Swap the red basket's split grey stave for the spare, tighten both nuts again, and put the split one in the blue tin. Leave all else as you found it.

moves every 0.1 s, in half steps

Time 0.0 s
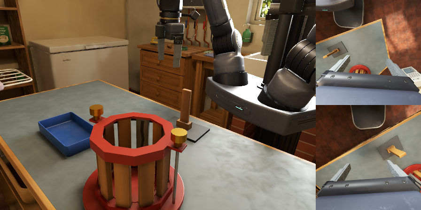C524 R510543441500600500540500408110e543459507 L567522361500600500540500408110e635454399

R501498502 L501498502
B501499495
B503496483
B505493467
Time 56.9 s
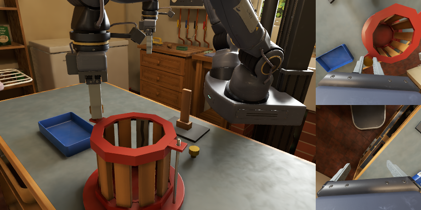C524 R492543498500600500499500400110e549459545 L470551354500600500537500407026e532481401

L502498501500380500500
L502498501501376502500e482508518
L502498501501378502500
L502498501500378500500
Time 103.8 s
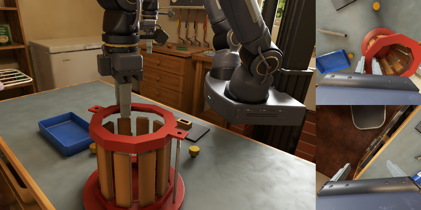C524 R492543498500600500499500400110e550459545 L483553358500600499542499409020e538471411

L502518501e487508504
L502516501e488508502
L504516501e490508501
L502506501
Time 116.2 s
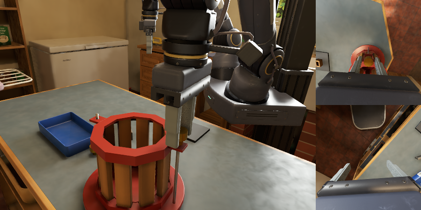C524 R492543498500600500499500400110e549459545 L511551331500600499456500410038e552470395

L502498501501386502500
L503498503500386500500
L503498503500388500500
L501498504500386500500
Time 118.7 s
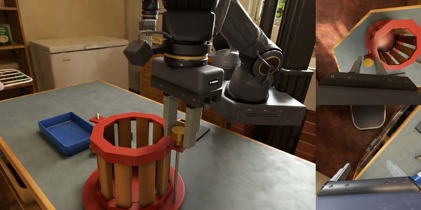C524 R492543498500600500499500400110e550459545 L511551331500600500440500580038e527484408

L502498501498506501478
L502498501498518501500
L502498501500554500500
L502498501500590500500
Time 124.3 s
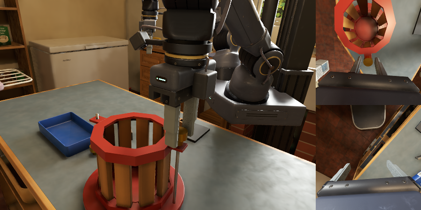C524 R492543498500600500499500400110e549459545 L511551331500600499556500583038e535477405

L502498501501388502500
L503500503500388500500e472522511
L501498504500388500500
L501498502500390500500
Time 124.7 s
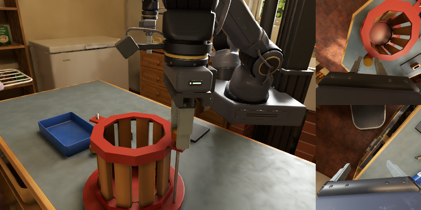C524 R492543498500600500499500400110e550459545 L511551331500600500477500597038e530480407

L502498501501394502500
L502498501500432500500
L502496501500474500500
L502498501
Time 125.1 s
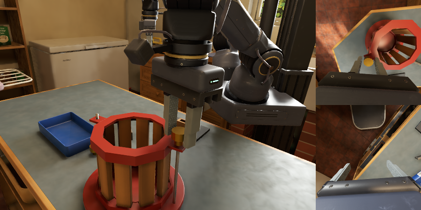C524 R492543498500600500499500400110e550459545 L511551331500600500440500580038e527483407

hold
hold
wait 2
L501498504
hold
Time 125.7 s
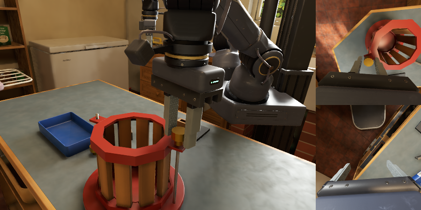C524 R492543498500600500499500400110e550459545 L511551331500600500440500580038e527483408

hold
L502498501
hold
L502498501500504500478
L502498501500510500500
L502498501500534500500e500498500
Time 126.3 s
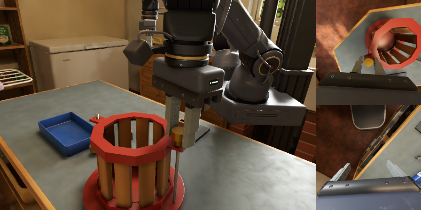C524 R492543498500600500499500400110e550459545 L511551331500600500445500584027e528483407

L501498504500574500500
L502498501498602501500
L502498501498610501500
L503498503498614501500e520486492
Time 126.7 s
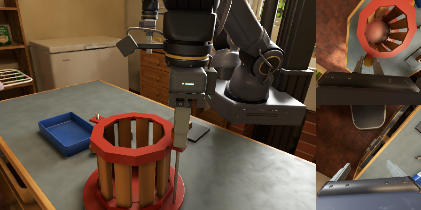C524 R492543498500600500499500400110e549459545 L511551331500600500516500599026e531479406

L503498503500614500500
L501498504500612500500
L501498504498612501500
L501498504498614501500
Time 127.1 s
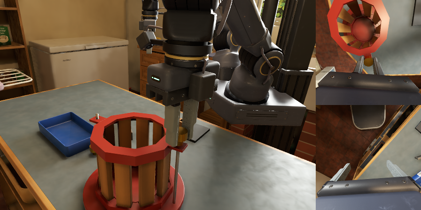C524 R492543498500600500499500400110e550459545 L511551331500600500583500556026e536476404

L503498503498614501500
L504498505500612500500e520488490
L504498505500612500500
L504498505500614500500
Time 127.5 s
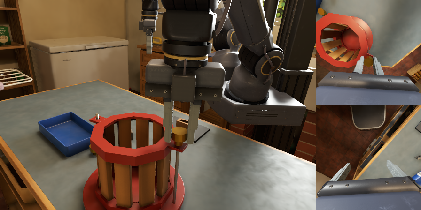C524 R492543498500600500499500400110e550459545 L511551331500600500597500477026e541473401

L504498505500614500500
L504498505500614500500
L504498505500614500500
L504498505500612500500e516496491
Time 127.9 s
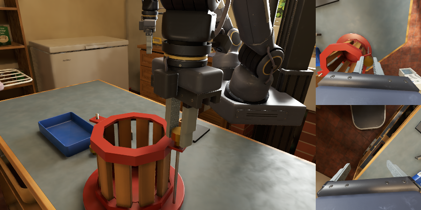C524 R492543498500600500499500400110e550459545 L511551331500600500548500412026e546471398

L504498505500614500500
L506498505500614500500
L506498505498612501500
L505498503498612501500
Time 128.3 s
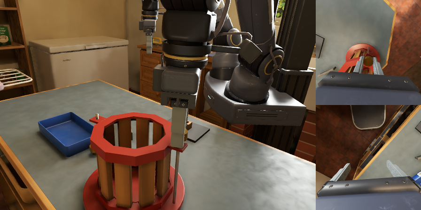C524 R492543498500600500499500400110e550459545 L511551331499600500468500405026e550470396

L505498503499614498500
L505498503499612498500
L503498503498612501500
L503498503500588500500e507500496
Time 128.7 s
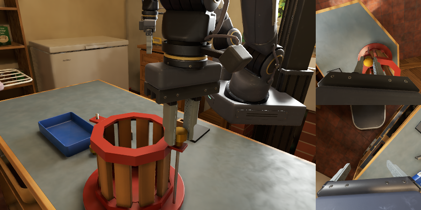C524 R492543498500600500499500400110e550459545 L511551331500600500409500458026e554470393

L503498503500544500500
hold
hold
L503498503500492500512
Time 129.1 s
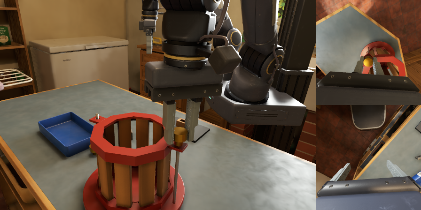C524 R492543498500600500499500400110e549459545 L511551331500600500405500468026e554470393

L502498501500480500500
L503498503500446500500
L503498503500410500500
L502498501500390500500
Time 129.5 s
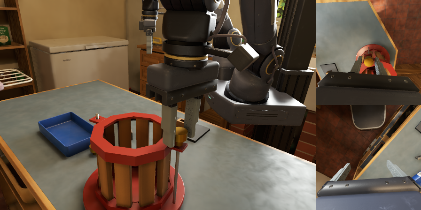C524 R492543498500600500499500400110e549459545 L511551331500600500430500428038e553470394

L502498501500386500500
L501498502500388500500
L501498502501388502500e477504513
L502496501500386500500
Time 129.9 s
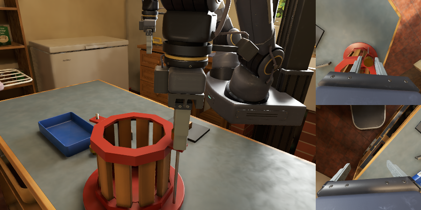C524 R492543498500600500499500400110e549459545 L511551331500600500506500400038e549471396

L503496503500386500500
L502498501500386500500
L502498501500388500500
L501498502500388500500
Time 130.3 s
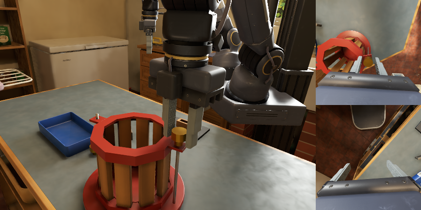C524 R492543498500600500499500400110e549459545 L511551331500600500578500437038e545472399

L501498502501388502500e473510515
L502498501501388502500
L503498503500388500500
L503498503500388500500
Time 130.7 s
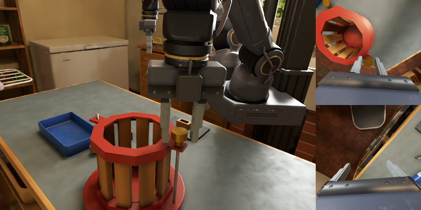C524 R492543498500600500499500400110e549459545 L511551331500600500599500515038e540473402

L502498501500388500500
L502498501500388500500
L501498502500388500500e471520513
L502498501501390502500
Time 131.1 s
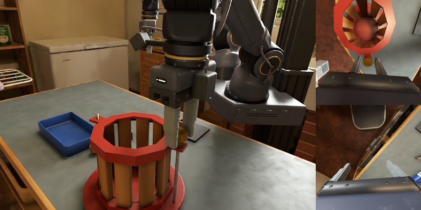C524 R492543498500600500499500400110e549459545 L511551331500600500556500583038e535476405

L502498501501386502500
L502498501500388500500
L503498503500388500500e472524511
L502498501500388500500
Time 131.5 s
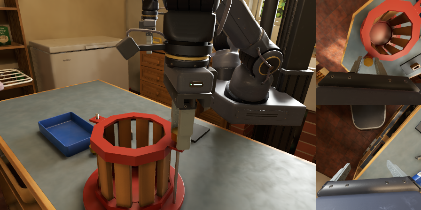C524 R492543498500600500499500400110e550459545 L511551331500600500476500597038e530480407

L502498501500396500500
L501498502500434500500
hold
hold
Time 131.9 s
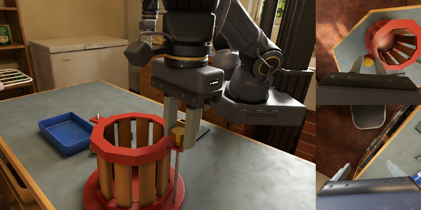C524 R492543498500600500499500400110e550459545 L511551331500600500440500580038e527483408

hold
L502498501500506500478
L502498501500518500500
L502498501500554500500
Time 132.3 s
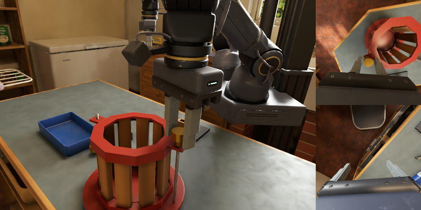C524 R492543498500600500499500400110e550459545 L511552331500600500450500586029e527483407

L503498503498592501500
L503496503498608501500e517482495
L503496503500614500500
L503496503500612500500
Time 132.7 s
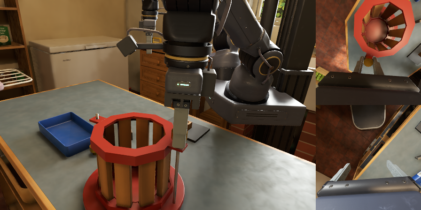C524 R492543498500600500499500400110e550459545 L511552331500600500526500597026e531479406

L503496503500614500500
L503496503500612500500
L503496503500614500500e520486490
L503496503500612500500
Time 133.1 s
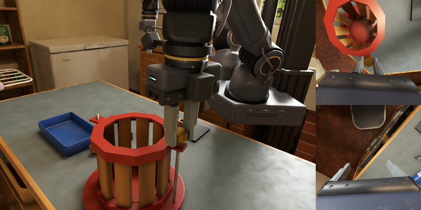C524 R492543498500600500499500400110e550459545 L511552331500600500589500546026e537475404

L503496503500614500500
L504496505500612500500
L504496505500612500500
L504496505500614500500
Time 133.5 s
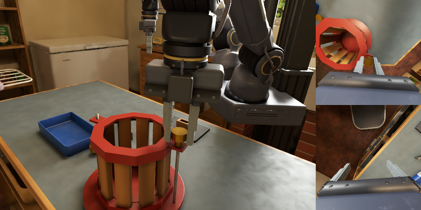C524 R492543498500600500499500400110e549459545 L511552331500600500594500467026e542473401

L504496505500614500500e518494490
L504496505500614500500
L504496505500612500500
L504496505498612501500
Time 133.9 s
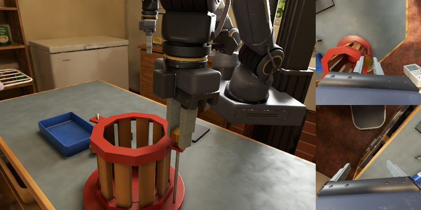C524 R492543498500600500499500400110e550459545 L511552331500600500539500408026e546471398

L504496505498610501500
L504496505500614500500
L505496503499614498500
L505496503499612498500
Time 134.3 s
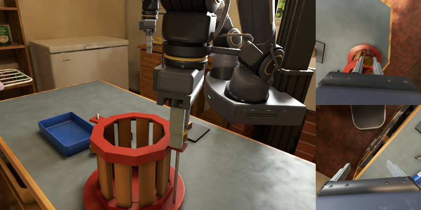C524 R492543498500600500499500400110e550459545 L511552331500600500458500409026e551470395

L505496503500610500500e510500493
L503496503498612501500
L503496503498606501500
L503496503500566500500
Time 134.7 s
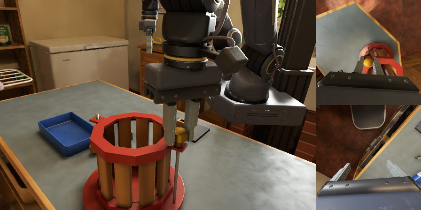C524 R492543498500600500499500400110e549459545 L511552331500600500407500464026e554470393

L503496503500524500500
hold
hold
L503496503500494500512
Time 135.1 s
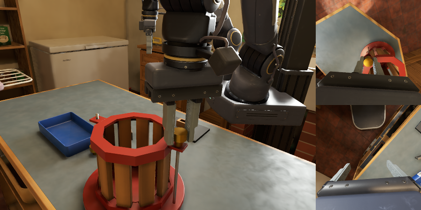C524 R492543498500600500499500400110e549459545 L511552331500600500405500468026e554470393

L503496503500480500500
L503496503500444500500
L502498501500408500500
L501500502500390500500
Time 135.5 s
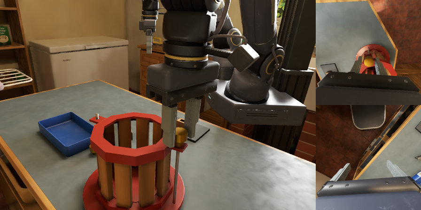C524 R492543498500600500499500400110e549459545 L511552331500600500430500429038e553470394

L502498501500386500500
L502498501500386500500
L502498501500386500500e477506513
L501498502500388500500
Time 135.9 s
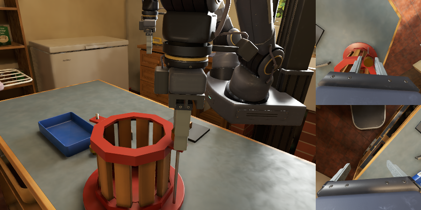C524 R492543498500600500499500400110e549459545 L511552331500600500506500400038e549471396

L501498504500390500500
L503498503501388502500
L504498501501388502500
L502496501500388500500e473510515
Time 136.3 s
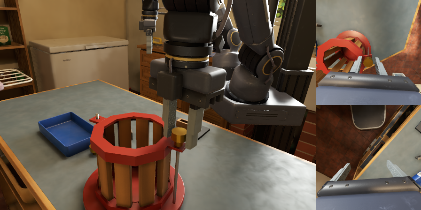C524 R492543498500600500499500400110e549459545 L511552331499600500578500437038e546471399

L501498502500386500500
L501498502500386500500
L504498501500388500500
L502498501500390500500
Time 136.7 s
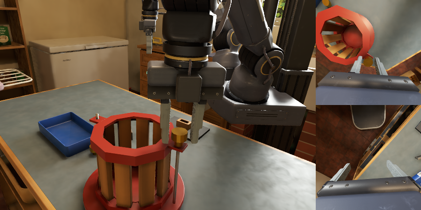C524 R492543498500600500499500400110e549459545 L511552331500600499599500515038e540474402

L503498503501388502500e471516513
L502498501501386502500
L501498502500390500500
L502498501500388500500
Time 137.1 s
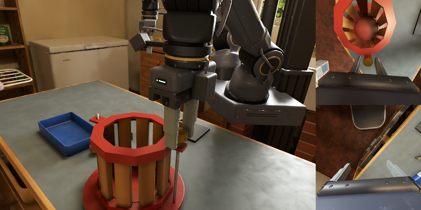C524 R492543498500600500499500400110e550459545 L511552331500600500556500583038e535477405

L502498501500388500500
L503498503500386500500
L501498504500386500500e472522511
L502498501500390500500
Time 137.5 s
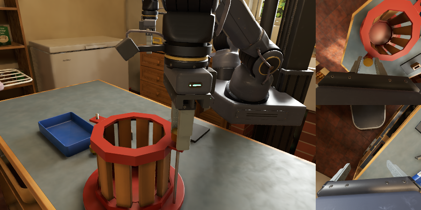C524 R492543498500600500499500400110e550459545 L511552331500600500476500597038e530480407

L502498501501394502500
L502498501501434502500
L502496501500474500500
hold
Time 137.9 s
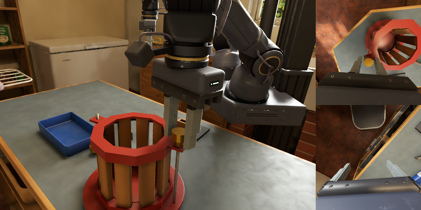C524 R492543498500600500499500400110e549459545 L511552331500600500440500580038e527483407

hold
L503498503500506500478
L501498504500520500500
L501498502498556501500e506494498
